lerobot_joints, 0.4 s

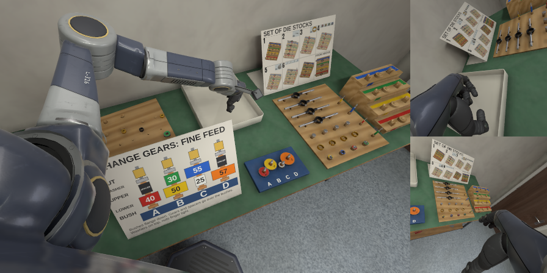R joints 79 80 -45 102 77 -100 13, 432 -402 450, 0 0 -100, 100 0 0, 96, tips 15 -12 123, 21 106 124, 4 106 125, -13 107 122, -28 104 102. L joints 29 90 -115 77 60 -41 62, 619 135 185, 0 1 -100, -99 12 0, 17, tips 17 -25 106, 17 -69 107, 6 -44 74, -10 -40 66, -21 -39 59. Torso joints 739. Base. Head 24 56. Camera 100 27 739, 52 23 -83, 40 -92 0
{"right_j1.pos": 78.5, "right_j2.pos": 79.6, "right_j3.pos": -44.7, "right_j4.pos": 102.1, "right_j5.pos": 76.6, "right_j6.pos": -100.4, "right_j7.pos": 12.8, "right_grip.pos": 100, "right_thumb_x.pos": 14.9, "right_thumb_y.pos": -12.0, "right_thumb_z.pos": 123.1, "right_index_x.pos": 21.1, "right_index_y.pos": 105.6, "right_index_z.pos": 124.2, "right_middle_x.pos": 3.9, "right_middle_y.pos": 106.3, "right_middle_z.pos": 125.3, "right_ring_x.pos": -12.5, "right_ring_y.pos": 106.7, "right_ring_z.pos": 121.6, "right_little_x.pos": -28.1, "right_little_y.pos": 104.4, "right_little_z.pos": 102.2, "left_j1.pos": 29.5, "left_j2.pos": 90.4, "left_j3.pos": -115.4, "left_j4.pos": 77.5, "left_j5.pos": 60.0, "left_j6.pos": -41.3, "left_j7.pos": 62.4, "left_grip.pos": 17, "left_thumb_x.pos": 16.6, "left_thumb_y.pos": -24.8, "left_thumb_z.pos": 105.9, "left_index_x.pos": 17.0, "left_index_y.pos": -69.2, "left_index_z.pos": 107.3, "left_middle_x.pos": 6.1, "left_middle_y.pos": -43.6, "left_middle_z.pos": 73.8, "left_ring_x.pos": -9.9, "left_ring_y.pos": -40.4, "left_ring_z.pos": 65.7, "left_little_x.pos": -21.0, "left_little_y.pos": -39.3, "left_little_z.pos": 59.4, "t1.pos": 739.4, "forward.pos": 0.0, "left.pos": 0.0, "turn_left.pos": 0.0, "pan.pos": 23.6, "tilt.pos": 55.6}

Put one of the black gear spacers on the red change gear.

{"right_j1.pos": 78.4, "right_j2.pos": 80.0, "right_j3.pos": -44.5, "right_j4.pos": 101.9, "right_j5.pos": 76.8, "right_j6.pos": -100.6, "right_j7.pos": 12.9, "right_grip.pos": 100, "right_thumb_x.pos": 14.9, "right_thumb_y.pos": -12.0, "right_thumb_z.pos": 123.1, "right_index_x.pos": 21.1, "right_index_y.pos": 105.6, "right_index_z.pos": 124.3, "right_middle_x.pos": 3.9, "right_middle_y.pos": 106.3, "right_middle_z.pos": 125.3, "right_ring_x.pos": -12.6, "right_ring_y.pos": 106.7, "right_ring_z.pos": 121.6, "right_little_x.pos": -28.1, "right_little_y.pos": 104.3, "right_little_z.pos": 102.2, "left_j1.pos": 43.5, "left_j2.pos": 92.5, "left_j3.pos": -118.9, "left_j4.pos": 79.0, "left_j5.pos": 73.1, "left_j6.pos": -29.4, "left_j7.pos": 38.7, "left_grip.pos": 17, "left_thumb_x.pos": 16.6, "left_thumb_y.pos": -24.0, "left_thumb_z.pos": 106.4, "left_index_x.pos": 17.0, "left_index_y.pos": -69.8, "left_index_z.pos": 107.4, "left_middle_x.pos": 6.1, "left_middle_y.pos": -43.6, "left_middle_z.pos": 74.8, "left_ring_x.pos": -9.8, "left_ring_y.pos": -40.4, "left_ring_z.pos": 66.6, "left_little_x.pos": -21.0, "left_little_y.pos": -38.3, "left_little_z.pos": 59.4, "t1.pos": 737.3, "forward.pos": 0.0, "left.pos": 0.0, "turn_left.pos": 0.0, "pan.pos": 23.5, "tilt.pos": 55.6}
